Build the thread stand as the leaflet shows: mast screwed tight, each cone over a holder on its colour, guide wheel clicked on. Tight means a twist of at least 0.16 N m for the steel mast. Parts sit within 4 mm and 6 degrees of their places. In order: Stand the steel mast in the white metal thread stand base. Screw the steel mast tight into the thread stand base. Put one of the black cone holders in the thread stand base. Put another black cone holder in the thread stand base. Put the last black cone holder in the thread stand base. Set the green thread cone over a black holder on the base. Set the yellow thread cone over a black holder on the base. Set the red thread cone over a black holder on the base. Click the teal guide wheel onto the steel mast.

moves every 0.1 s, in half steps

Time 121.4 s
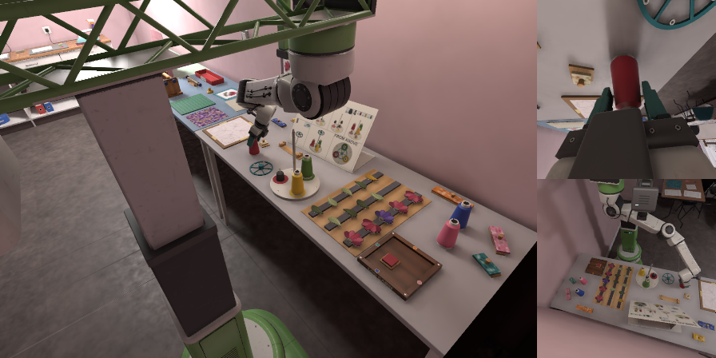C537 R466693581462588527442500418049e480595497

hold
hold
hold
R500498500500500500492
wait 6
R500472500
R500448497500496500500e477454502
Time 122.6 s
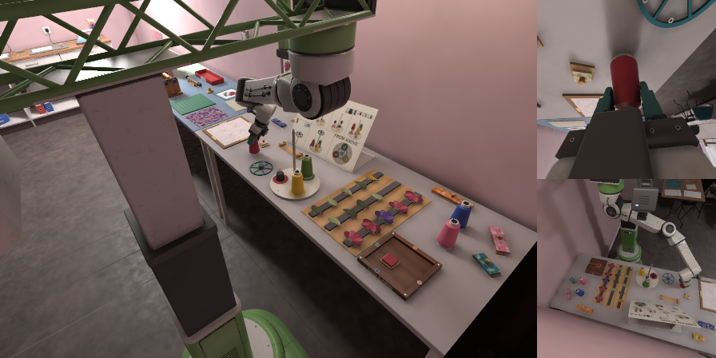C537 R466690581462588527442500418046e479594497

R500440494500482500500
R502450489500470500500
R510458477500464500500
R513462464499460502500
R518470458499460502500
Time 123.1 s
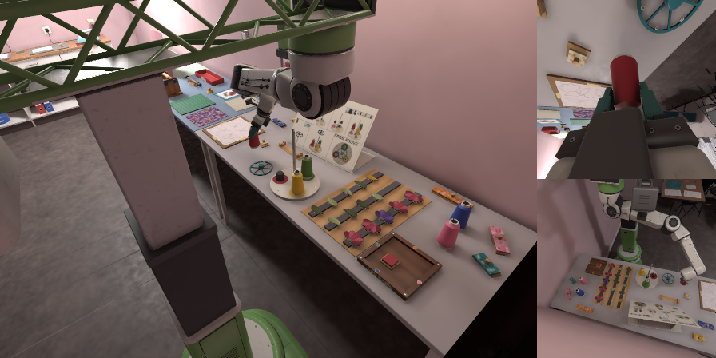C537 R468679576456588517465500406046e476584498

R521476455500460500500
R521482452500460500500
R521484452498460499500e497484500
R524486452498462499500e497484500
R525486450500462500500
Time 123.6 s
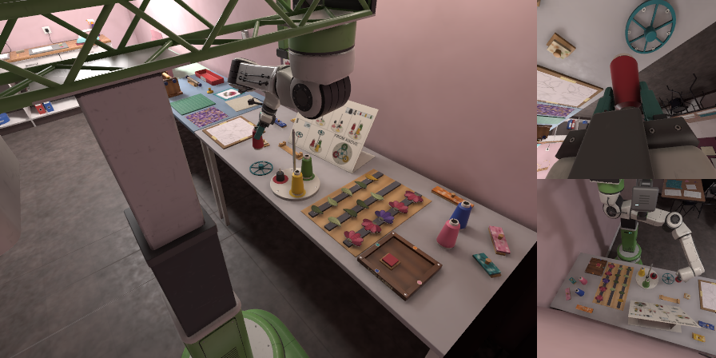C537 R474673563453588499503500400046e475579498

R525488450499462502500
R526486451499460502500
R526486451500460500500
R525488450500462500500
R525488450498462499500
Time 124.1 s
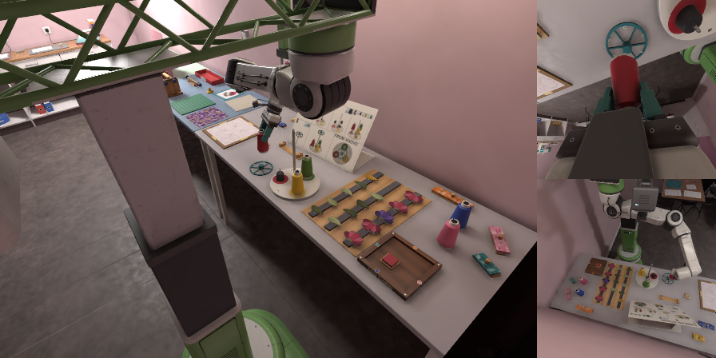C537 R480671551456588484535501406046e473578497

R526488451498460499500e491494495
R526486451500460500500
R526486451500462500500
R526486451498462499500
R526488451498460499500
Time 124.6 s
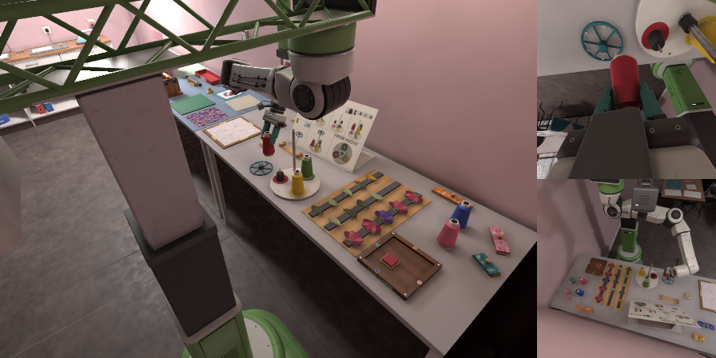C537 R488667537466588468568500427046e469577494

R526488451500460500500
R526488451500462500500
R528490453500462500500e482502484
R528494453498460499500
R528500453500460500500
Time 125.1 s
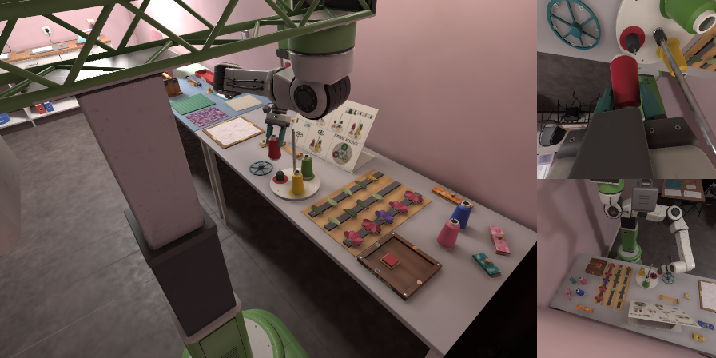C537 R495665524479589458589500455046e463578489

R528506456500464500500
R520518467498472499500
R511528481498480499500
R505528491500488500500
R503522497
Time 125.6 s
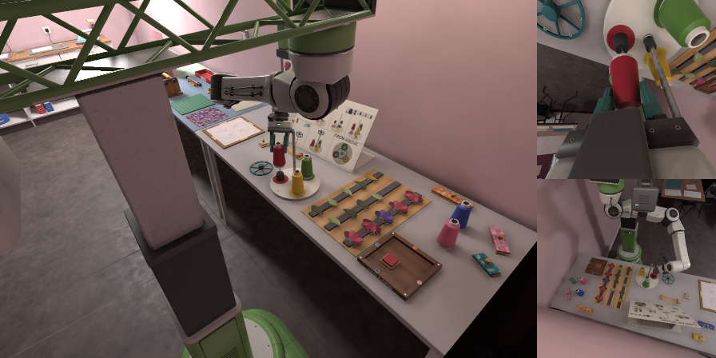C537 R499670518488588455597500474046e460584485

hold
R500504500
hold
hold
R499516502
R499534502
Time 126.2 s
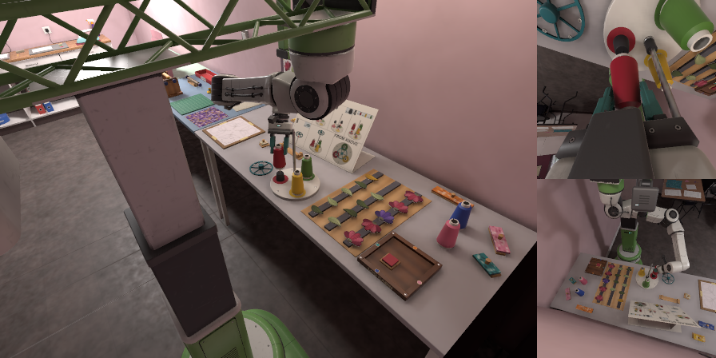C537 R499672518488589455596500474046e461586485

R500550500e516526509
R500558500e518528507
R500556500
R500550500
R500534500
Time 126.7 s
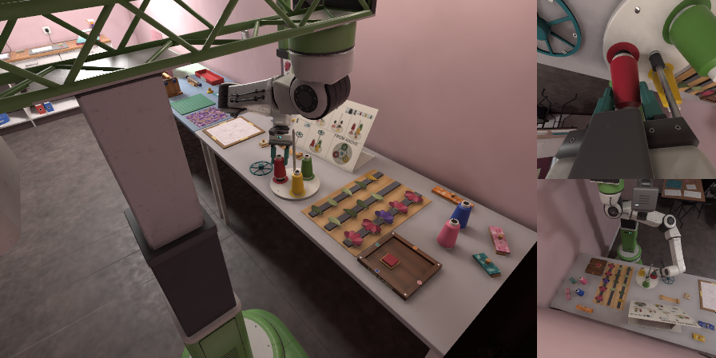C537 R499687519488588455596500474046e465594486

R500520500
R500508500
hold
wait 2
R500500500500500500517
hold
